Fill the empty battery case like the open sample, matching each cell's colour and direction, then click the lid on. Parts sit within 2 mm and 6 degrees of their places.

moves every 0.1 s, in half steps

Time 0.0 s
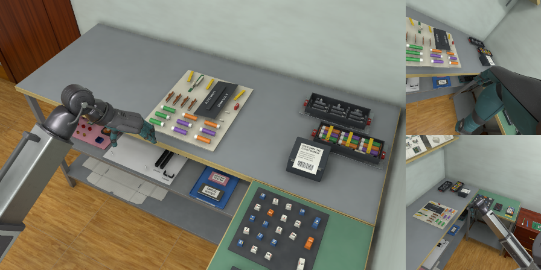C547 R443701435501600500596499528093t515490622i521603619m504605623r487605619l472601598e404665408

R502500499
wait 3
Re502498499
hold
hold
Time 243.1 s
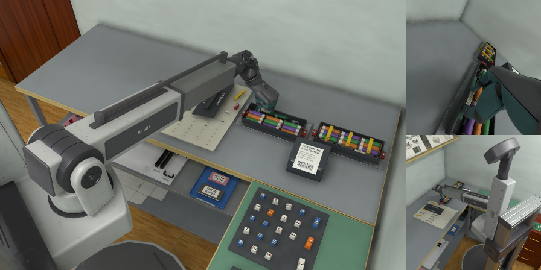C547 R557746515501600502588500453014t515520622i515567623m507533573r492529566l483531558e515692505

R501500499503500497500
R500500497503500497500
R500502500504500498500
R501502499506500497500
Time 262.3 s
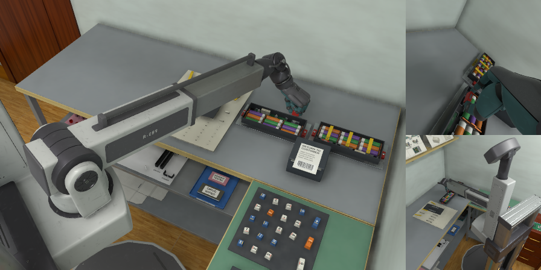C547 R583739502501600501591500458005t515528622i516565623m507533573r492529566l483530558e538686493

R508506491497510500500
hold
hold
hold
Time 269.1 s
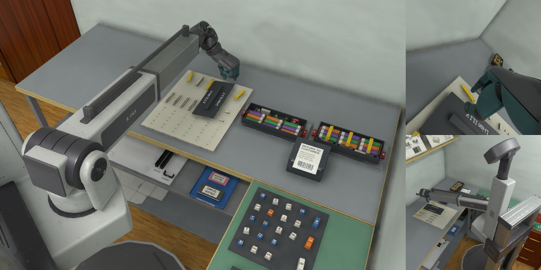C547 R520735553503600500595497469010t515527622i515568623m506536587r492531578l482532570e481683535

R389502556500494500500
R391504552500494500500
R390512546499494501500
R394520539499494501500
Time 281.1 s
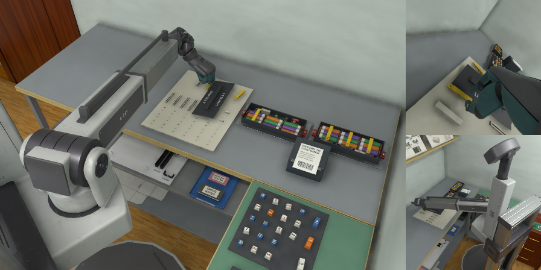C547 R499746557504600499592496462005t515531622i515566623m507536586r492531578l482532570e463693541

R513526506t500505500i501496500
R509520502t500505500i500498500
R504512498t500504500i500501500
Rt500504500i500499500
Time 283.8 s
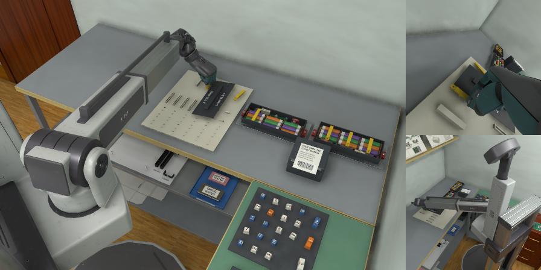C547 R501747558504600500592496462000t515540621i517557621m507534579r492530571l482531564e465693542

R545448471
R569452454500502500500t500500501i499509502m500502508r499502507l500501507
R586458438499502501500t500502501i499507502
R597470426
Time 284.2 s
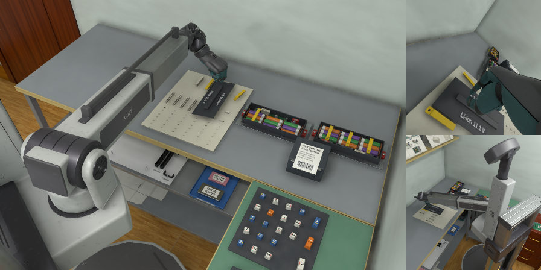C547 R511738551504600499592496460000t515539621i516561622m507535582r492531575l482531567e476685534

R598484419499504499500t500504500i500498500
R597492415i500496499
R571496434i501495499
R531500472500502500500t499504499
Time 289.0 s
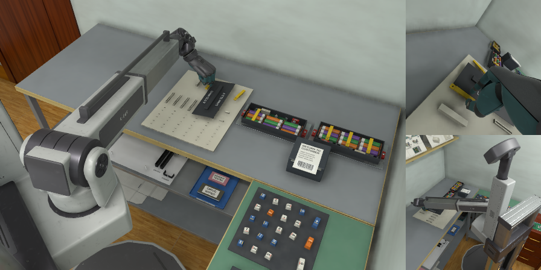C547 R499748558504600499590496456000t515534622i516563622m507536587r491532578l482532570e464695544

R504512498t500504500i501496499
Rt500504500i501495499
Rt500504500i501497500
Rt500499500i500501501
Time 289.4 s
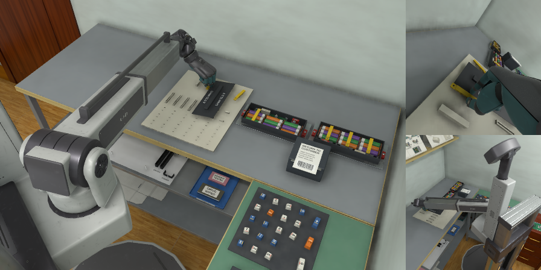C547 R500750558504600499590496456000t515538622i516562622m507536587r491532578l482532570e465696544

Rt500503498i499503500m500500499r500499499
Rt500505498i499501500m500499496r500499496l501500497
Rt500508498i500498499m500498496l501499497
Rt500506499m500498496r500499496l501499496
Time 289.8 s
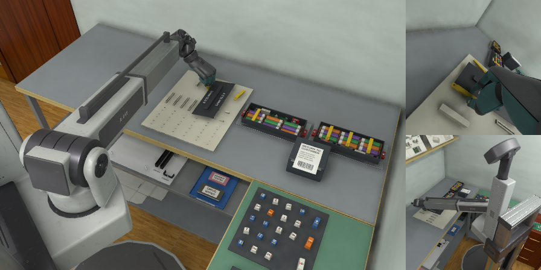C547 R500750558505600499590496456000t515540621i516563622m507536585r491531576l482532568e464696544

Ri500497500m500498496r500499496l501500497
Rm500498496r500499496l501500497
Rm500498496r500499496
Rm500498496
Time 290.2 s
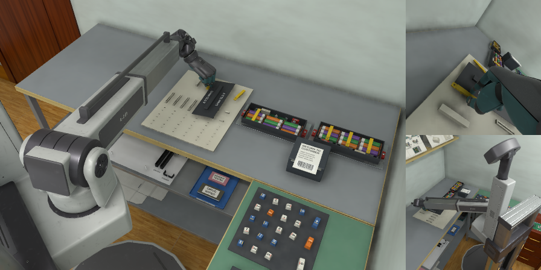C547 R500750558504600499590496456000t515540622i516562622m506535582r492530572l482531564e464696544

hold
R503502500
R503498500
R504482498500500500500
R507466495
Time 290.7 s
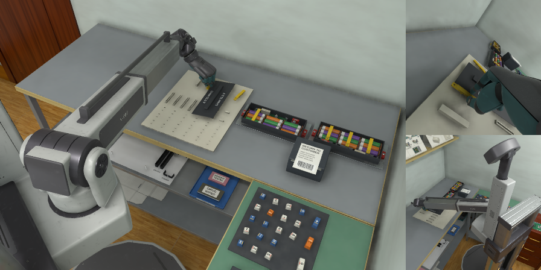C547 R500749558504600499590496456000t515541622i516561622m506534581r492530571l482531564e465695544

R525452485t500506499i500498500m500499498
R548448468i500498500
R574452448t499500500m500502506r500502507l500502507
R590458436t499501500i501495499
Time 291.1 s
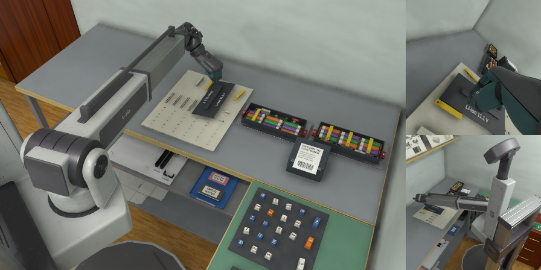C547 R509738552504600499590496456000t516542622i516559622m506535581r492530573l482531565e472686538

R597472426l500501506
R568488446500502500500i501495499
R531498474i500498500l500500501
Rt500507498i501496499m500499500r500499496l501500498
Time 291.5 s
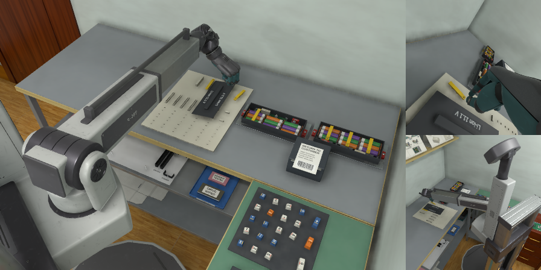C547 R523735542504600499589496455000t516541623i517554621m506536584r492532579l482532570e484683528

Rm500498497l501499497
Ri500497499m500499497r500499497
R493498505t499501498i499501500m500499499
R481498512t499492499i498509502m500500501r500500501l500501502
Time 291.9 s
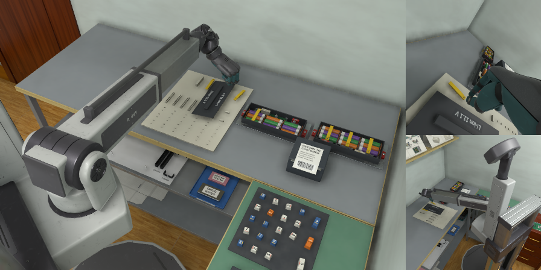C547 R522735542504600499589496455000t516541622i517554620m506536583r492531575l482531567e484683529

R461498524t499487499i498514502m500500504r499501502
R446498535t500487500
R431504543500498500500i499507501r500500501l500501502
R423514546
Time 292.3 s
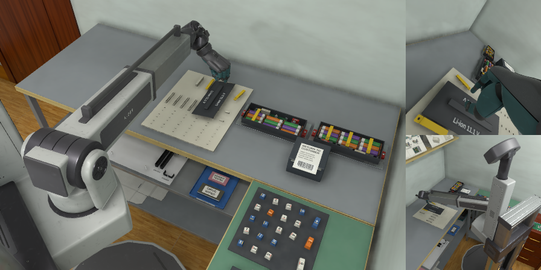C547 R513735548505600499589496455007t515529622i515566622m506536586r491531578l482532569e474683535

R430528539
R443534530
R463532520501498501500
R478522512
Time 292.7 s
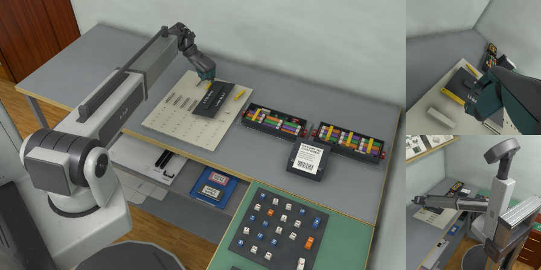C547 R499741556505600499590495456010t515527622i515568623m506536587r492531578l482532570e463689541

R490512505
hold
hold
hold
R507508504t500503500i501495499
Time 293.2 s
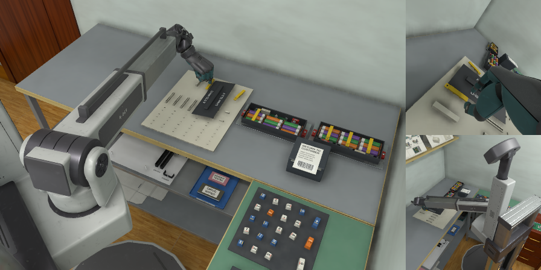C547 R497743557504600500590496457010t515527622i515568623m506536587r492531578l482532570e462690541

R513516506499500501500t500505500i501494499
R517526508
R516530506t500504500i500501500
R510526504500502500500t500504500
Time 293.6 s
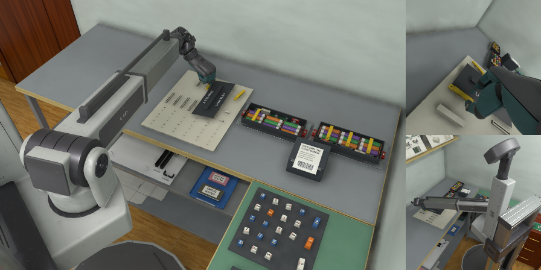C547 R500748558504600499590496457003t515532622i516563622m506536587r492531578l482532570e465694544

R504520501t500504500
R503512500t499504500i499506501
Rt499504500
hold
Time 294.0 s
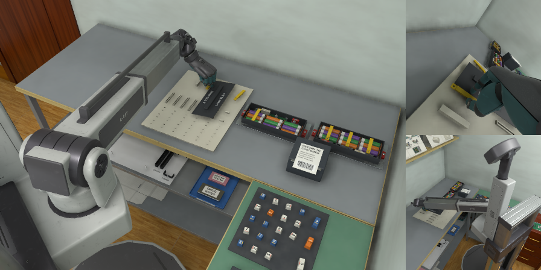C547 R500750559504600499590496456000t515536622i516565622m506536587r492531578l482532570e465696544

Rt500504500
hold
Rt500504500
Rt500504500
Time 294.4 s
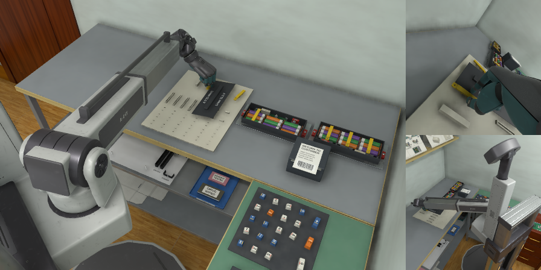C547 R500750559504600499590496456000t515539622i515565623m506537587r492531578l482532570e465696544

Rt500504500
Rt500503499i500499500m500499499r500500499
Rt500504498i500497500m500498496r500499496l501499498
Rt501506497i501496499l501499496
Rm500498496r500499496
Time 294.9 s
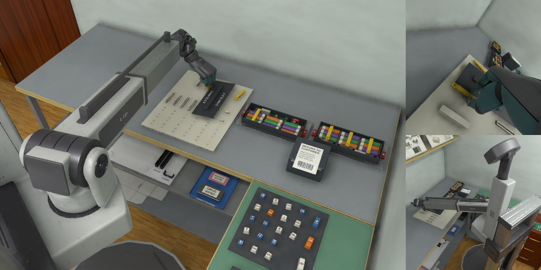C547 R500750558504600499590496456000t515540622i516564622m506536585r492531576l482532568e465696544

Ri500496499m500498496r500499496l501500497
Rm501498496r500499496l501500498
Rm501498496l501500498
Rm500498496r500500497
Rm500499496
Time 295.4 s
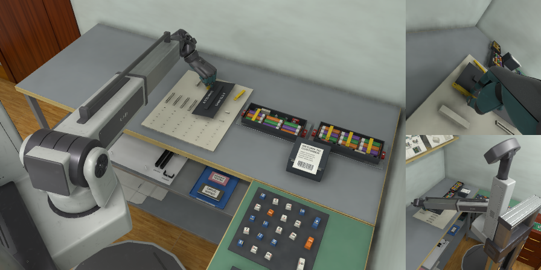C547 R500750558504600499590496456000t515541622i516563622m507535582r492529571l483531564e465696544

hold
hold
R501502499
R501496499
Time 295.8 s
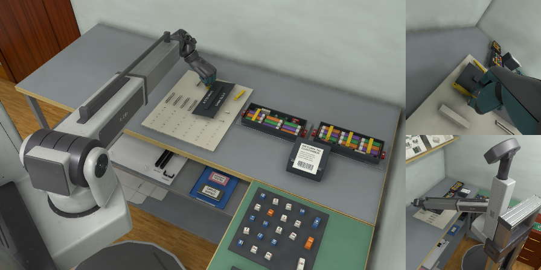C547 R500750558504600499590496456000t516541621i516563622m506535580r492530571l483531563e465696544

R504480498
R511464494i500498500
R530452482m500499499
R554448465
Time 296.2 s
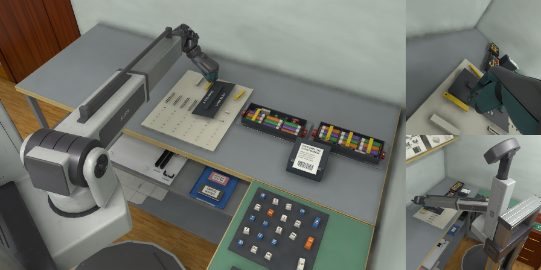C547 R504742556504600499590496456000t516543621i516561622m506535580r492530571l483531563e467690543

R575452447t499499501i499504500m500502507r499502507l500501507
R590460434t499501501i500501500
R571478446t499501501i500498500m500501506
R534492474i500502500
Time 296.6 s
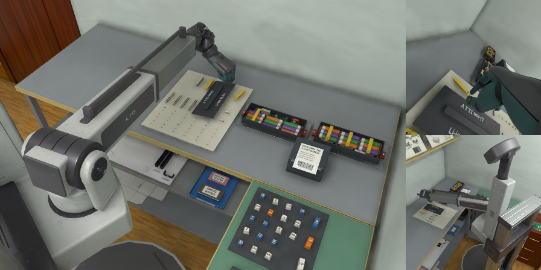C547 R518735545503600499590496456000t516542622i516562622m506536584r491532578l482532570e481683532

R507500495i500502501
Ri500502500l500500501
R501500499i500501500
Ri499500500
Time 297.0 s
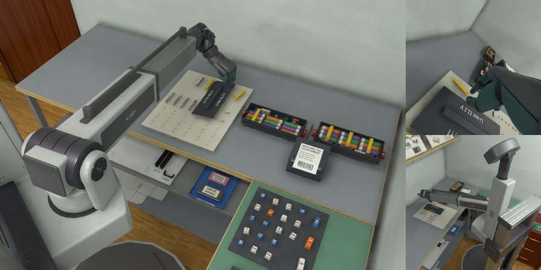C547 R519735545504600499590496456000t516541623i516564622m506536585r491532578l482532570e481683531

Ri499502500
Ri500501500
Ri500497500
Rt499502499i500498500
Ri500499500
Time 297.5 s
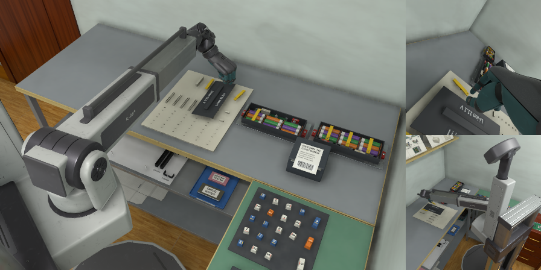C547 R519735545504600499590496456000t516540623i516563622m506537586r491532578l482532570e481683531

Ri500498500
Rt500501499i501496499
Ri501495499
hold
Rt499501500i499504501
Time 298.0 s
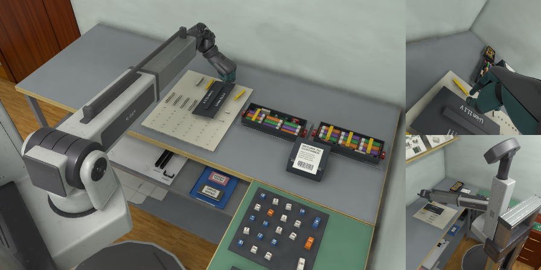C547 R519735545504600499590496456000t516540622i517558621m506537586r491532578l482532570e481683531

Rt499500500
Ri500501500
Rt500501499i501496499
Ri500497499
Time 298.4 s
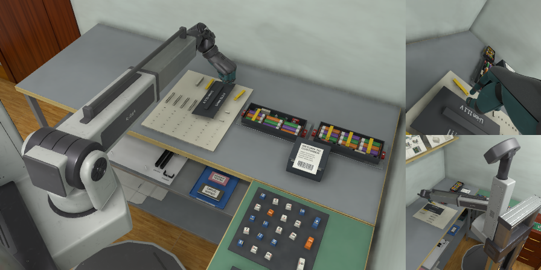C547 R519735545504600499590496456000t515538623i516560622m506536587r491532578l482532570e481683531

Ri499504501
Rt500501500
Rt499500500
Rt500500499i500498500
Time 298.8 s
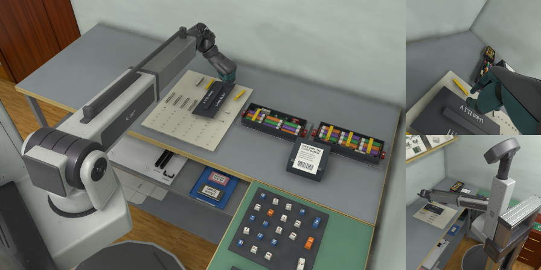C547 R519735545504600499590496456000t515538622i516564622m506536587r491532578l482532570e481683531

Rt500500499i501496499
Ri501495499
Rt500499500
Ri499504501
Rt500499500
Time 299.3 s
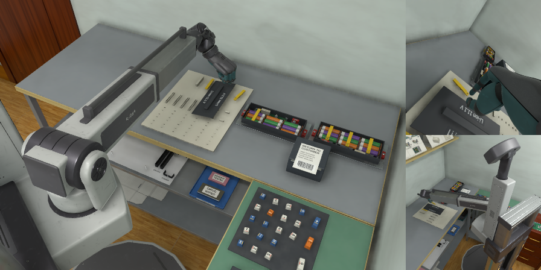C547 R519735545504600499590496456000t515538622i516560622m506536587r491532578l482532570e481683531

Ri499503500
Ri500497499
Rt500499500i500499500
Ri499503501
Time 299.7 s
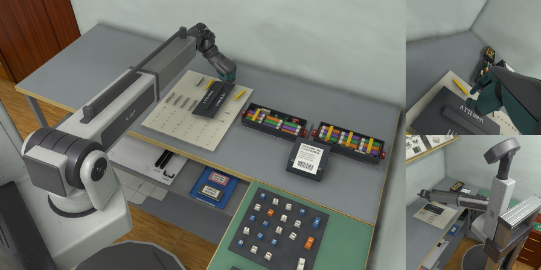C547 R519735545504600499590496456000t515537621i516561622m506536587r491532578l482532570e481683531

Ri499503501
Ri500499500
Rt500499500i500496499
Ri501495499
hold
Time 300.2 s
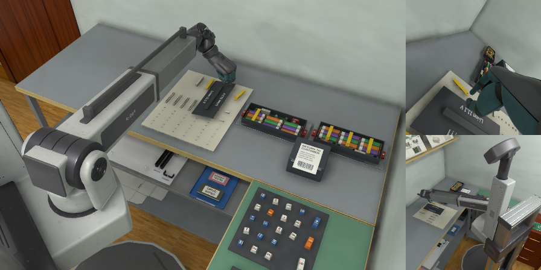C547 R519735545504600499590496456000t515536622i516559622m506536587r491532578l482532570e481683531

Ri499503501
Rt500499501
hold
Rt500499500i500498499
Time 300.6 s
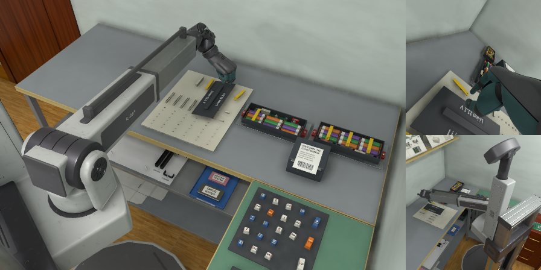C547 R519735545504600499590496456000t515535622i516563622m506536587r491532578l482532570e481683531

Ri501496499
Ri500499500
Ri499505501
Ri499504501
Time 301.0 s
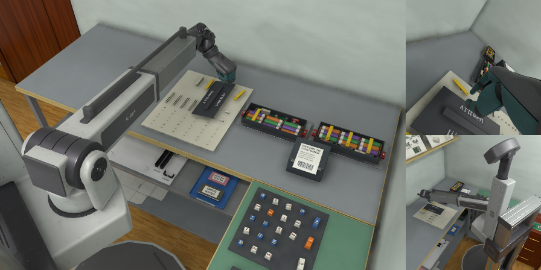C547 R519735545504600499590496456000t515534622i516563622m506536587r491532578l482532570e481683531

Ri500499500
Ri501496499
Ri501495499
hold
Ri499504501
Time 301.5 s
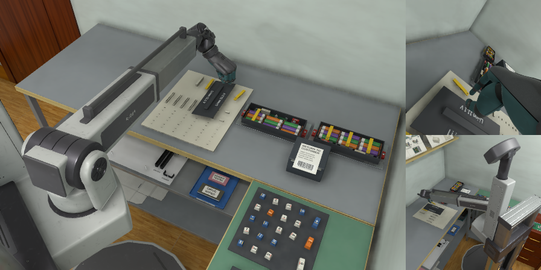C547 R519735545504600499590496456000t515534622i516559621m506536587r491532578l482532570e481683531

hold
Ri499503500
Rt501497500i500501500
R509498502499494501500t500493500i499504500
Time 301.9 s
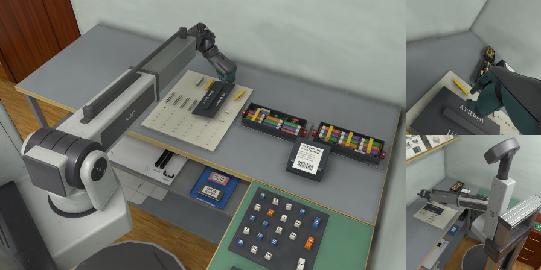C547 R519735545504600499590496456001t515534622i516563622m506536587r491532578l482532570e481683531

R514498505499486501500t500493500i499505501
R526498510497476503500
R536498514496464502500
R546498518493452502500
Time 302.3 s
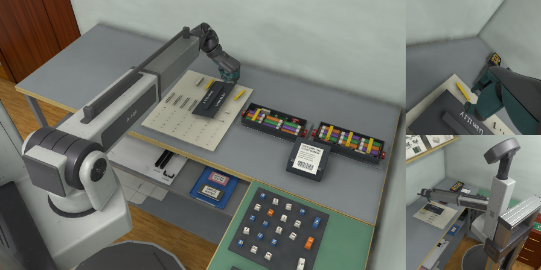C547 R524735547503600497596496472010t515527622i515568623m506536587r491532578l482532570e485683530

R549498520492444500500
R551498522492440500500
R548500522493438499500
R545500522491436498500
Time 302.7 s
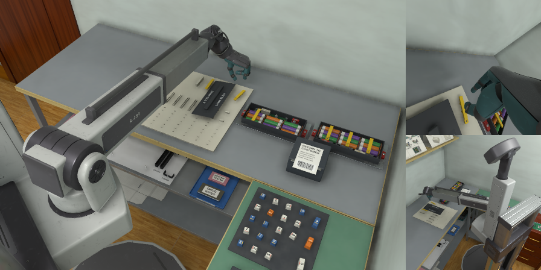C547 R533735551505600492600496508010t515527622i515568623m506536587r491532578l482532570e493683526

R541500521493436496500
R536498520493434496500
R532500518494436495500
R528500517495436493500
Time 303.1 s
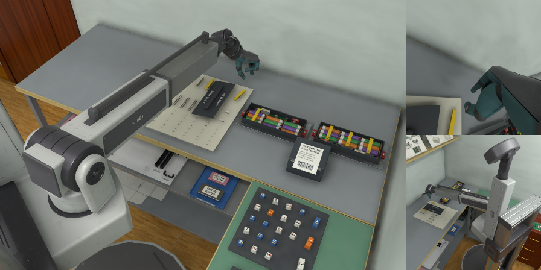C547 R541734555512599489585496552010t515527622i515568623m506536587r491532578l482532570e502683521

R523500516495436493500
R517500511495436493500
R513500509497436492500
R509500505498436490500
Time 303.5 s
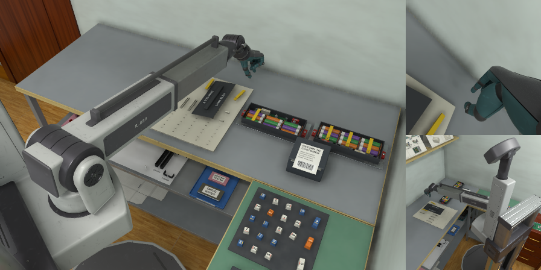C547 R546735558523597493548495588010t515527622i515568623m506536587r491532578l482532570e510683516

R506500503500436492500
R501500499500436492500
R497500494502436491500
R492500490502434491500
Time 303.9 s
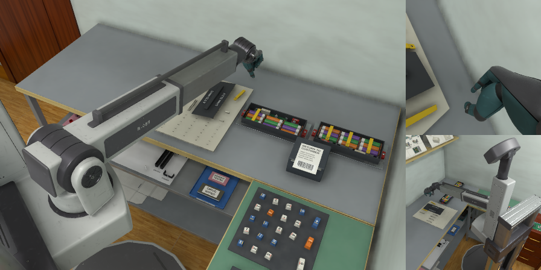C547 R546735559532595504504494600010t515527622i515568623m506536587r491532578l482532570e518684509

R491500486502436491500
R486502479504436493500
R483506474507436493500
R480512468507436493500
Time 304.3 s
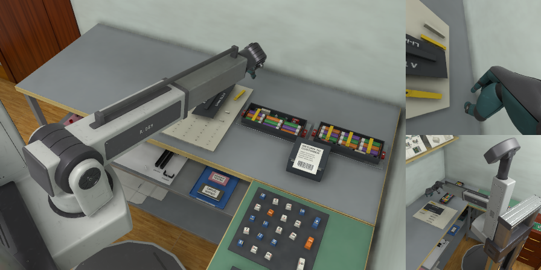C547 R544735556533592521459494591010t515527622i515568623m506536587r491532578l482532570e526686503

R480518463505438494500
R481522464507444495500
R484524467506454497500
R486522474504466498500
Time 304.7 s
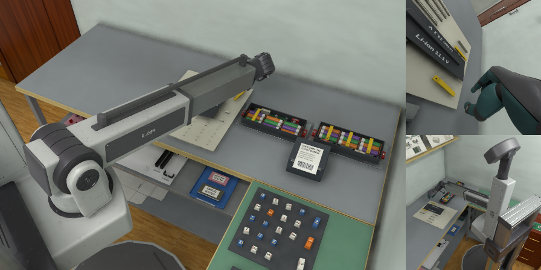C547 R540739549526589537427493568010t515527622i515568623m506536587r491532578l482532570e532690497

R492516479503476500500
R497508489
hold
hold
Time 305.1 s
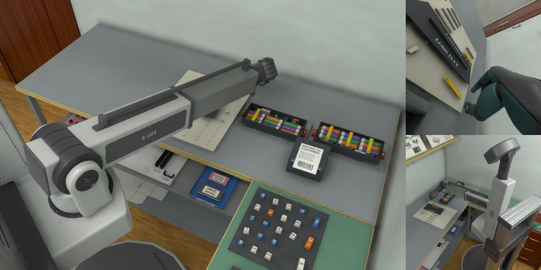C547 R538741547523589541420493560010t515527622i515568623m506536587r491532578l482532570e534693495

hold
R496510496t501503500i501496499
R491522495497502500500t501505500i501494499
R487532494t500505500i500496499
R488536495497504500500t500504500i500501500
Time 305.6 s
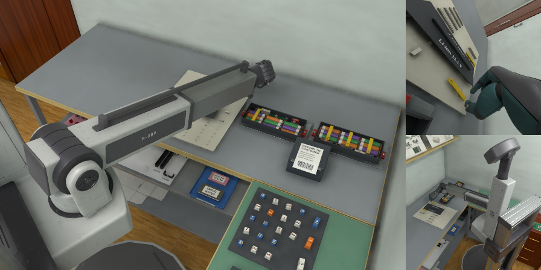C547 R536745546523589539421494561003t515531622i516563622m506536587r491532578l482532570e532696495

R493532496t500504500
R497524497t500504500i500503501
Rt500504500i500506501
R501504499t500504500
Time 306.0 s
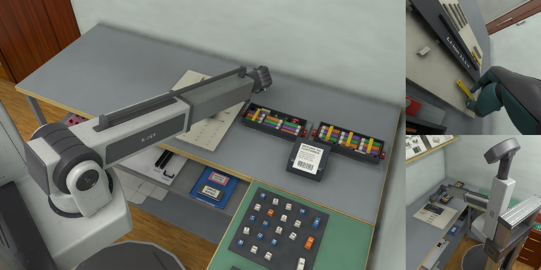C547 R535751546523589538422494562001t515536622i516567623m506536587r491532578l482532570e530700495

Rt500504500i499504500
hold
Rt500503500
Rt500504500
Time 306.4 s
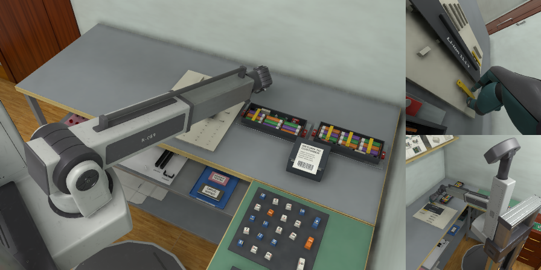C547 R535751546523589538422494562000t514539622i515571623m506536587r491532578l482532570e530700495

hold
Rt500504500
Rt501501499i501496499
Rt501505498i501491499m500499497r500499497l501500499
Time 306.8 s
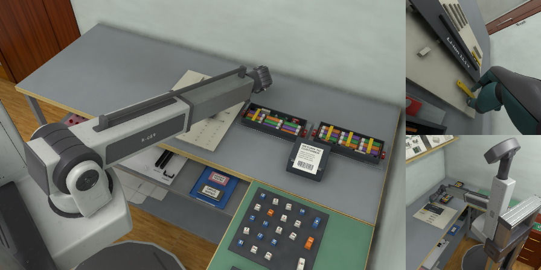C547 R535751546523589538422494562000t514539623i515570623m506537587r491532578l482532570e530700495

Rm500498496r500499496l501500497
Rm500498496r500499496l502499496
Rm500498496r500499496l501499497
Rm500498496r500499496l501500497
Rm500498496r500499496
